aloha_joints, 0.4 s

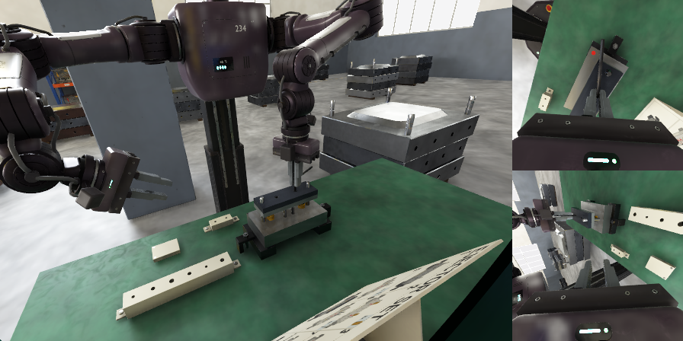R joints 85 70 -103 82 -76 56 86, 417 -299 232, -21 79 -57, 15 -55 -82, 22. L joints 94 15 -111 96 -70 2 103, 442 25 163, 0 0 -100, 92 39 0, 4. Torso joints 847. Base. Camera 901 -290 481, -82 36 -45, 44 90 -7
[1.649, 0.266, -1.930, 1.668, -1.228, 0.040, 1.796, 0.04, 1.491, 1.221, -1.796, 1.438, -1.324, 0.971, 1.499, 0.20, 0.847, 0.000, 0.000, 0.000]

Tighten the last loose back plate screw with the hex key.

[1.627, 0.262, -1.931, 1.654, -1.224, 0.025, 2.265, 0.00, 1.487, 1.217, -1.799, 1.433, -1.320, 0.972, 1.498, 0.20, 0.849, 0.000, 0.000, 0.000]
